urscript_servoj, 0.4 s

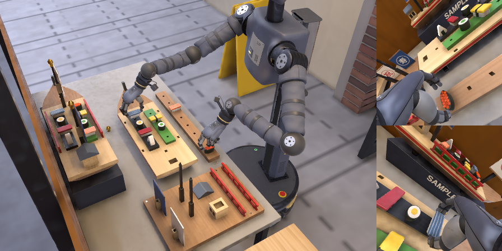R joints 56 5 -43 61 25 -69 22, 708 -41 110, 0 0 -100, 97 23 0, 57, tips 15 9 124, 24 81 125, 7 81 125, -10 43 56, -22 42 51. L joints 25 55 -59 133 12 -87 80, 406 214 49, 0 0 -100, -97 -22 0, 58, tips 15 -10 125, 24 -84 126, 6 -84 125, -10 -40 66, -21 -39 59. Torso joints 725. Base. Camera 803 1298 1205, -20 -72 -67, -96 28 -1
servoj([0.9747, 0.0923, -0.7490, 1.0713, 0.4286, -1.2067, 0.3904]) # right
rq_move(104) # right
set_thumb([0.015, 0.009, 0.124]) # right
set_index([0.024, 0.081, 0.125]) # right
set_middle([0.007, 0.081, 0.125]) # right
set_ring([-0.010, 0.043, 0.056]) # right
set_little([-0.022, 0.042, 0.051]) # right
servoj([0.4415, 0.9567, -1.0310, 2.3236, 0.2111, -1.5107, 1.3989]) # left
rq_move(100) # left
set_thumb([0.015, -0.010, 0.125]) # left
set_index([0.024, -0.084, 0.126]) # left
set_middle([0.006, -0.084, 0.125]) # left
set_ring([-0.010, -0.040, 0.066]) # left
set_little([-0.021, -0.039, 0.059]) # left
set_torso([0.725])
set_base([0.000, 0.000, 0.0000])

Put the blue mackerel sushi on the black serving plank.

servoj([0.9627, 0.0881, -0.7524, 1.0543, 0.4239, -1.1815, 0.3857]) # right
rq_move(142) # right
set_thumb([0.016, 0.027, 0.123]) # right
set_index([0.023, 0.073, 0.124]) # right
set_middle([0.006, 0.071, 0.123]) # right
set_ring([-0.010, 0.043, 0.055]) # right
set_little([-0.021, 0.041, 0.051]) # right
set_ring([-0.010, -0.040, 0.065]) # left
set_little([-0.021, -0.039, 0.060]) # left
set_base([0.000, 0.000, 0.0001])
